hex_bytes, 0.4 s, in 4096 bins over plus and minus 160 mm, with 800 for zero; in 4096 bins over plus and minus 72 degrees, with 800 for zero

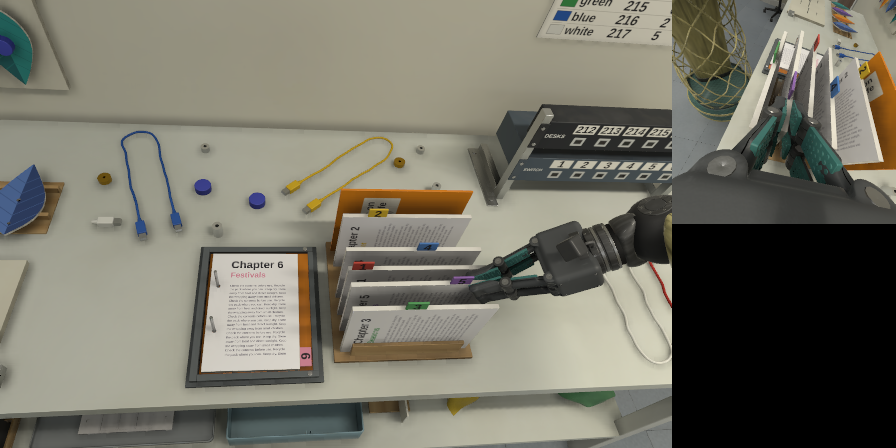R 278 565 330, -79 61 -6, -8 0 100, 7. Camera 1522, 9 80 60, 99 -11 0

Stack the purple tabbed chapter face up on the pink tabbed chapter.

98D8086CC800800800FFF
